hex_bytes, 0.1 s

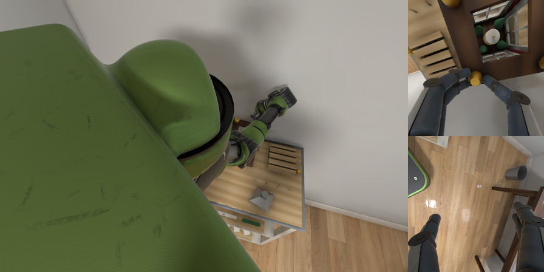R 404 888 -250, 43 90 2, 90 -43 3, 126, tips 0 -75 146, 12 74 147, -12 74 147. L 297 787 631, 4 100 -3, -77 5 64, 21, tips 0 21 146, 12 -18 146, -12 -17 147. Base. Head 68 55. Camera 998, 0 82 58, 100 0 0

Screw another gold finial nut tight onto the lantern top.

8008008008008008000008008008008008008008008008008057FD8047EC80277BD9A8007D97EF80081C7FF8008127FA800800800800800
